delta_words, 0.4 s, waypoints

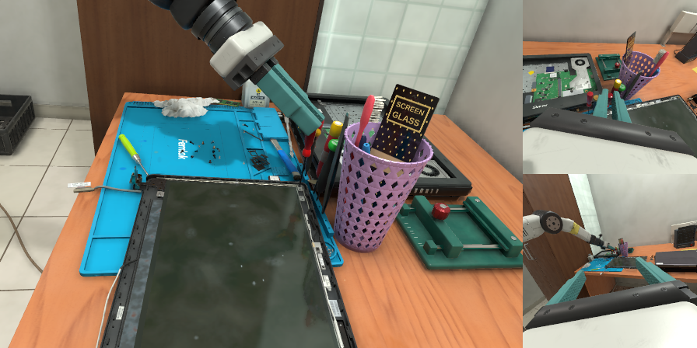R -541 87 94, 83 7 55, 55 -1 -84, 110. L 94 224 495, 77 59 -26, -32 0 -95, 11. Camera 343, 6 54 84, 99 -12 0

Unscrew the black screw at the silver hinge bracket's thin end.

R away 1 L left 2 down 4 ccw 17 close 11
